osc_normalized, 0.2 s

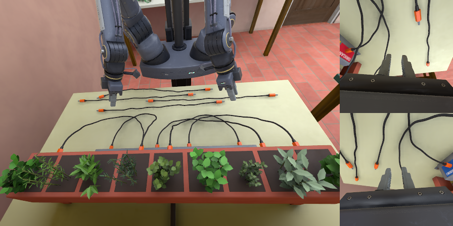R 419 -305 112, 19 -38 -91, 90 44 0, 24. L 432 207 120, 17 39 -91, -91 41 0, 24. Base. Camera 868 2 583, -61 -9 -78, -1 99 -10

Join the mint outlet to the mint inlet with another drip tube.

[-0.103, -0.262, -0.066, 0.006, -0.001, -0.183, 0.57, -0.156, -0.089, -0.093, 0.003, -0.002, 0.195, 0.57, 0.000, 0.000, 0.000]
